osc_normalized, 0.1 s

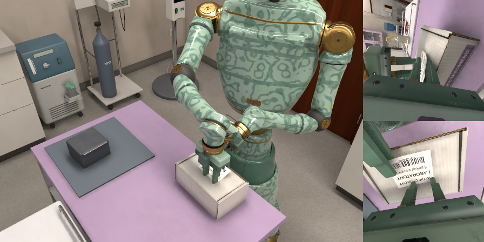R 555 -40 97, 2 -1 -100, 48 88 0, 34. L 480 -56 103, 82 -43 -38, -33 18 -93, 13. Base. Camera 1265 167 911, -72 -31 -62, -39 92 -1

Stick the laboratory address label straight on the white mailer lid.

[0.000, 0.000, 0.000, 0.000, 0.000, 0.000, 0.38, 0.000, 0.000, 0.000, 0.000, 0.000, 0.000, 0.76, 0.000, 0.000, 0.000]
